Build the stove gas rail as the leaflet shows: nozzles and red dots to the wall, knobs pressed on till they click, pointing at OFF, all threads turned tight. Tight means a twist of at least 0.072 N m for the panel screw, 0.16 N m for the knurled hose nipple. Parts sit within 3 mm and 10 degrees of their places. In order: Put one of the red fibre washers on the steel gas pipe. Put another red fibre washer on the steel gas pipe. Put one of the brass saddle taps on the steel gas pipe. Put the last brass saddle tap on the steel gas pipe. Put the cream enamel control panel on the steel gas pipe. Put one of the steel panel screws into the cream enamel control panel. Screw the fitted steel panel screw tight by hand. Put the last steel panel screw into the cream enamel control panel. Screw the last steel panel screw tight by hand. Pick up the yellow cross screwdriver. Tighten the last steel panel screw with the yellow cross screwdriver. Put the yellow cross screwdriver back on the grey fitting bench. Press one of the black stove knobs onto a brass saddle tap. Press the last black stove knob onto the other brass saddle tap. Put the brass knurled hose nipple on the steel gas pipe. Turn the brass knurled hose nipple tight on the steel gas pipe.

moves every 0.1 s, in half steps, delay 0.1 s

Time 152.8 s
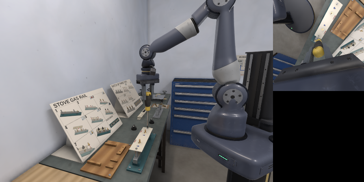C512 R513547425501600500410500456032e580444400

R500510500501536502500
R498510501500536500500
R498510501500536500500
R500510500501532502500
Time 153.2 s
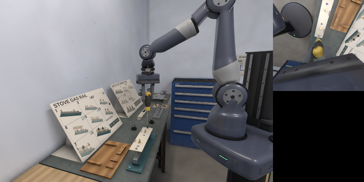C512 R513547425501600500402500481032e580444400

R500508500501518502500
R500508500500508500500
hold
R500508500
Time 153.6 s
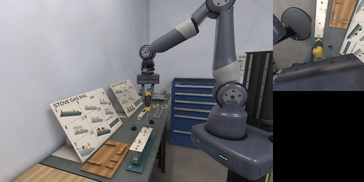C512 R513548425500600500400500493032e580444400

R500508500500502500500
R500508500500516500500
R500508500500532500500
R498508501501538502500
R498508501500540500500
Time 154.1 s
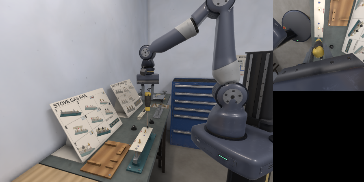C512 R513548425500600500400500504032e580444400

R498508501500540500500
R500508500501540502500
R500508500501542502500
R498508501501540502500
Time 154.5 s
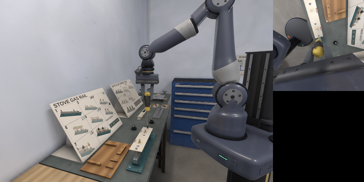C512 R512548425500600500405500532032e580444400

R498508501500526500500
hold
hold
R500502500501502502500
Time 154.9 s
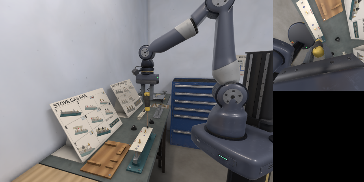C512 R512548425501600500412501547032e579444400

R500494500501500502500
R499480498501498502500
R498464494498494501500
R496462484498486501500
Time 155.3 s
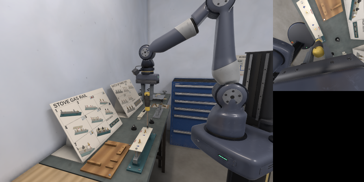C512 R512546425500600500412500547032e581444400

R492474473500476500500
R487486460502462499500
R485494448500450500500
R479498433500440500500
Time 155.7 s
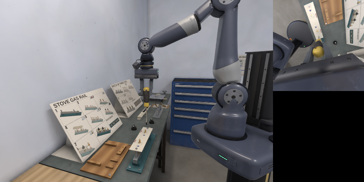C512 R510540420500600500405500530032e583443398

R476498424500434500500
R476500419500430500500
R476500417498428501500
R474500418498430501500
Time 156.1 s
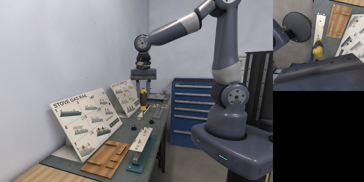C512 R505540404500600501402500481032e581444396

R476500424500434500500
R481506437500442500500
R482510447498448501500
R488518462498462501500
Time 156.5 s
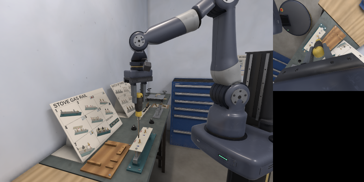C512 R500541387500600501423500436032e576445393

R493522475500476500500
R497520486500486500500
R499512496500494500500
hold
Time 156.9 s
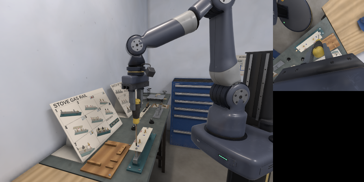C512 R498545381500600500439500421032e572446391

R501500502
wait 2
R503502501
R503504503
R503508501
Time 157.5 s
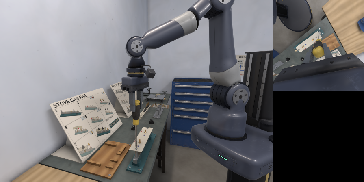C512 R498546381500600500439500421032e571446391

R501512502
R501512502
R501508502
hold
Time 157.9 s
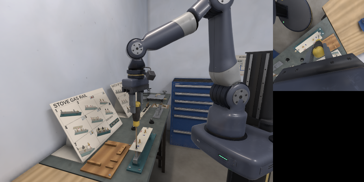C512 R498547381500600500439500421032e571446391

hold
R500510500500516500500
R500510500500532500500
R500508500500538500500
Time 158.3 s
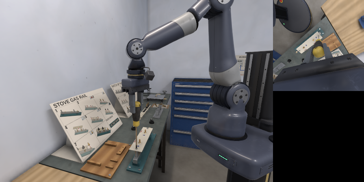C512 R498547381500600500433500426032e571446391

R500508500498540501500
R500508500498540501500
R500508500500536500500
R500508500500522500500
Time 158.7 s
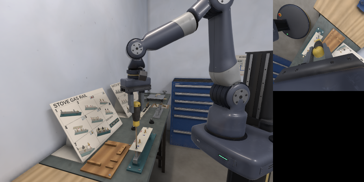C512 R498547381500600500415500448032e571446391

hold
hold
R503500501
R503492501
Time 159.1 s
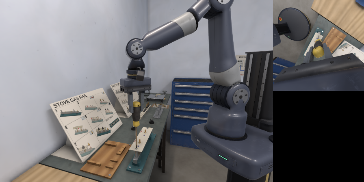C512 R498547381500600500412500453032e570446391

R503484501
R503478501501502502500
R507474506500508504500
R511472513499516509500
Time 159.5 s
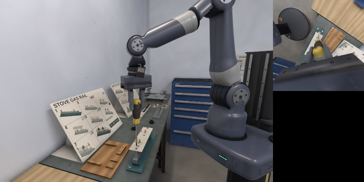C512 R498544381499600500411499455032e573446391

R515476524499522513500
R520480535497526516500
R524486553490530519500
R525494568484532521500
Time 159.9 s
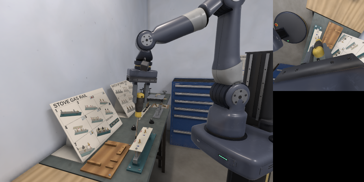C512 R502539387488599499405489471032e583443393

R527502584479536523500
R529508596475538524500
R531514606470538524500
R529518613469540524500
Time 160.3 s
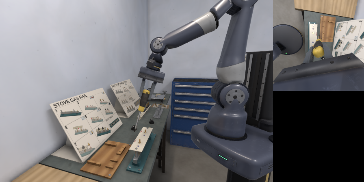C512 R508540406469594487405469501032e596442394

R528522616468542523500
R528524611467542521500
R527528607468544523500
R528534605466546523500
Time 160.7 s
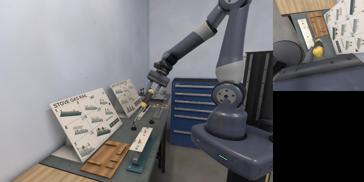C512 R515545430447582477419458540032e593443397

R529540596464548524500
R526546586464548524500
R525554578463552527500
R522562571463552527500
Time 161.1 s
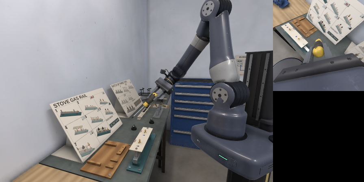C512 R521554451425563482449461577032e585446416

R520570565462552529500
R516578560461550534500
R509580548466546534500
R505580537472542534500
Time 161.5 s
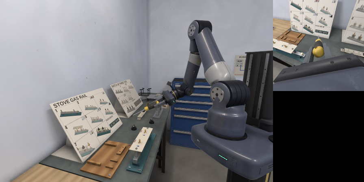C512 R525570465408540499490480597032e583460446

R501576525478538534500
R497572516484534532500
R495568510491530527500
R494560507496524523500
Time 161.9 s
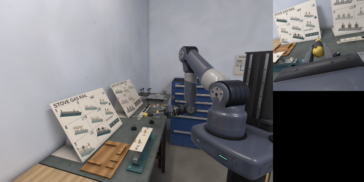C512 R525587470404519522521496598032e579489472

R492548503500518517500
R493538498501514515500
R494524496502510510500
R496514495
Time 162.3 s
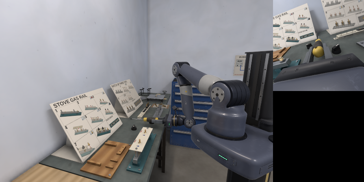C512 R524597471406507534534500594032e571512479

R499504496501502502500
R501500497
hold
hold
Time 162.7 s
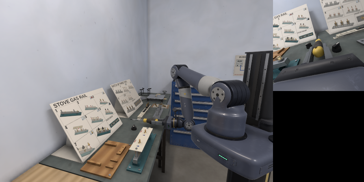C512 R524598471407505536536500593032e569516480

hold
hold
R499498498
R497498499
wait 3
R501502497
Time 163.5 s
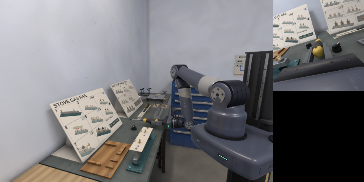C512 R523598471407505536536500593032e569516480

R501508497
R499516498
R499520498
R499522498
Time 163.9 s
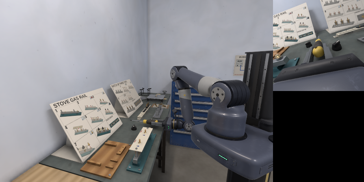C512 R523600471407505536536500593032e569518480

R499522498
R500518500
R502512499500500500515
hold
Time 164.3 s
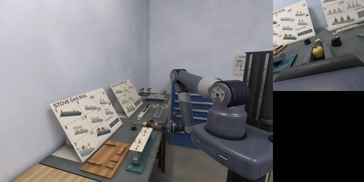C512 R524605471407505536536500593033e568523481

R499500498
hold
hold
hold
R500494500
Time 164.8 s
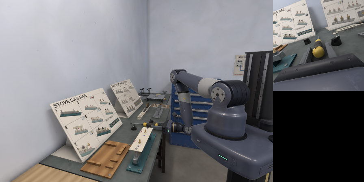C512 R524605471407505536536500593047e568524481

R500486500
R499476498
R499466498
R501458497
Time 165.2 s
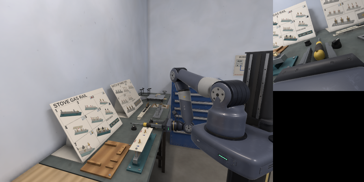C512 R523602471407505536536500593047e568521480

R502456499503498497500
R500462500507492491500
R500472500513486482500
R499484503519478472500
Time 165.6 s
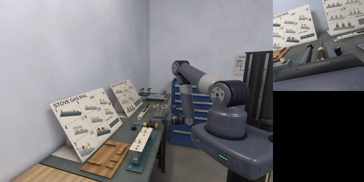C512 R523593471406509532532495595047e570510479

R500492506525470465477
R500496511533460458500
R501498515538454452500
R500498517541448449500
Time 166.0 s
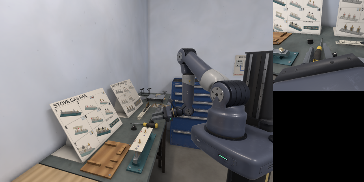C512 R523592473406531512502469595029e577492473

R501500519541446451500
R503500525542444452500
R502500527541444455500
R502498527539446456500
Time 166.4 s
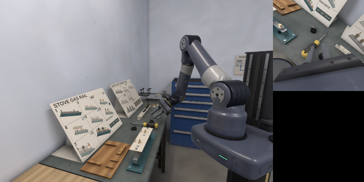C512 R524592478423563491451450572024e577475461

R501500525537450456500
R500500523536452459500
R501502521536454459500
R503508518533458458500
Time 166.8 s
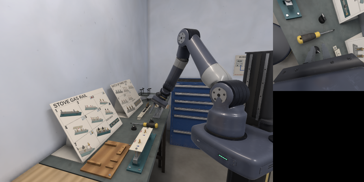C512 R524592484451587488416457532024e571468453

R502512516533460458500
R501520515528462460500
R500526511520466463500
R502526506512470468500
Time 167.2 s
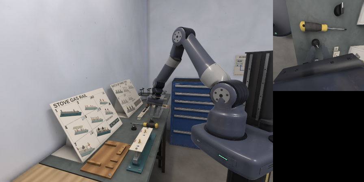C512 R524595487482598498402482497024e563468448

R501522504505474475500
R502514499501482485500
R501510497498488490500
hold
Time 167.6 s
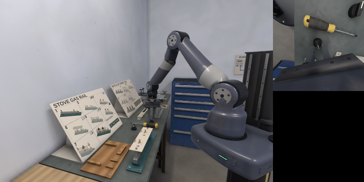C512 R524600488498600500402498480024e556472448

hold
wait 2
R501504497
R503510497
R503518497
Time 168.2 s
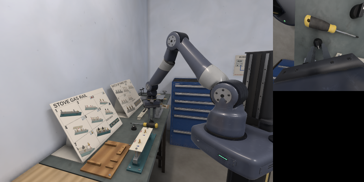C512 R524600488500600500402500479024e555473449

R503524497500502500500
R501520497
R501514497
hold
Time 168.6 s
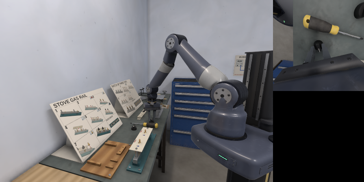C512 R525605488500600499402500480024e554476450

hold
R500498500502500499476
hold
hold
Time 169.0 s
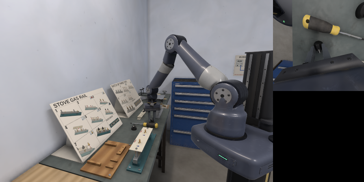C512 R525606488500600500402500480023e553476451

hold
hold
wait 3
R500490494500498500500
R498480488500496500500
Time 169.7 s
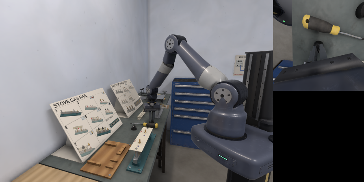C512 R525606488500600500402500480011e553476451

R495464474500492500500
R493450458500488500500
R488438438500482500500
R483434425498478501500
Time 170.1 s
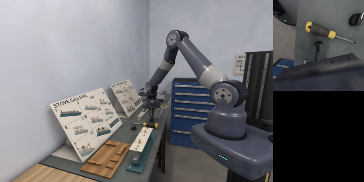C512 R524598482500600500403500474011e554470445

R481434420498476501500
R482436417500474500500
R481446415500474500500
R479458416497474499500
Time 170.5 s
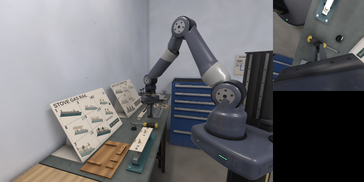C512 R519584466500600501410500457011e558459430

R480476418497474499500
R480490416500474500500
R481498415500474500500
R480498418498474501500
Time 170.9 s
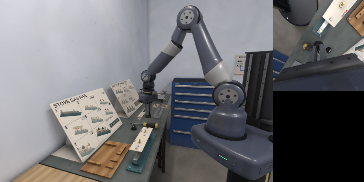C512 R515578447500600500420500440011e559453418

R480498418498474501500
R480500418498476501500
R480500418498474501500
R481500420500474500500
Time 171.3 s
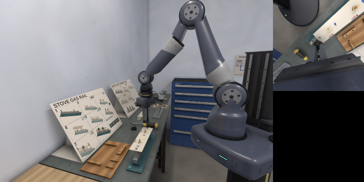C512 R510578429500600500434500425011e558452410

R482500417500476500500
R482500417498476501500
R480498418498474501500
R480498422498474501500
